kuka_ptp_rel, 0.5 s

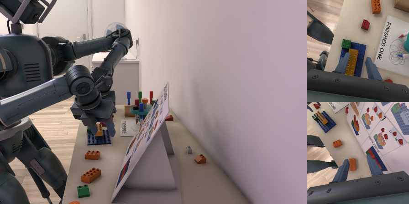R joints 54 54 -39 97 -81 91 -50, 474 -227 166, 3 57 -82, 100 -6 0, 48. L joints 107 23 -118 119 106 -88 25, 303 142 93, -19 39 -90, 90 43 0, 45. Torso joints 317. Base. Camera 831 -1033 473, -24 94 -24, 97 25 2

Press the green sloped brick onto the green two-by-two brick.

R: PTP_REL {A1 -0.44, A2 -1.17, A3 -3.37, A4 -17.74, A5 0.54, A6 12.52, A7 -38.24}
L: PTP_REL {A1 10.42, A2 15.61, A3 -4.99, A4 5.62, A5 0.13, A6 -11.07, A7 -13.70}
SET_torso({t1 -0.9})
